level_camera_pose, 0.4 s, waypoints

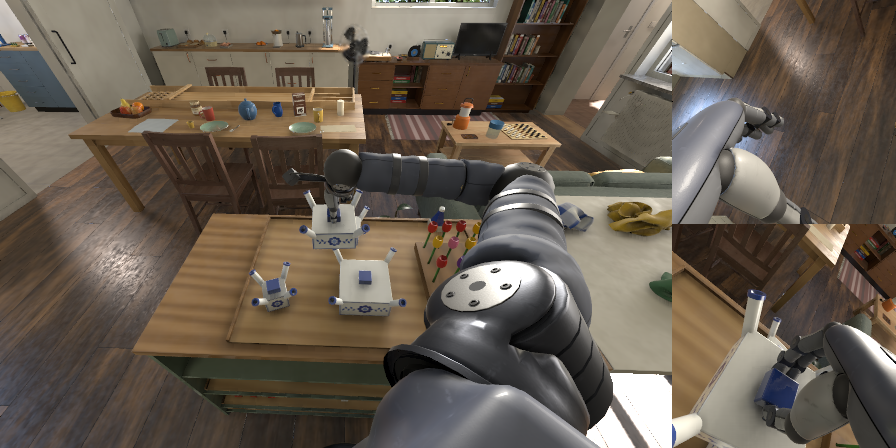R -7 445 521, -1 100 1, -4 -1 100, 30, tips 16 24 124, 24 68 126, 6 68 125, -10 43 56, -22 42 51. L -553 253 42, 0 100 0, 72 0 -70, 96, tips 15 12 123, 21 -106 124, 4 -106 125, -13 -107 122, -28 -104 102. Base. Head -46 43. Camera 707, 0 68 73, 100 0 0
R498611380499600501496499600030t500500500i500500500m500500500r500500500l500500500 L362563261500600500572500430096t500500500i500500500m500500500r500500500l500500500 B500500500 E500500

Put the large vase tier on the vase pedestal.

R518622360500600500503500600015t504538485i497480494m499482491 L362563260500600500572500430096
